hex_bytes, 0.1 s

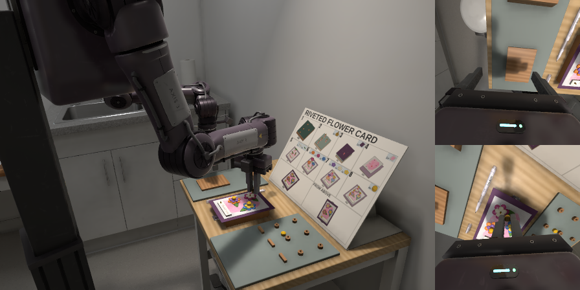R 86 497 841, 0 100 0, 79 -1 -61, 13. L -57 480 1034, 0 100 0, 33 0 -94, 110. Base. Camera 567, -2 37 93, 100 6 0

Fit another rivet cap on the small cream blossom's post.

80D7BC83E8047F581AEBE800800800800800800000800800800
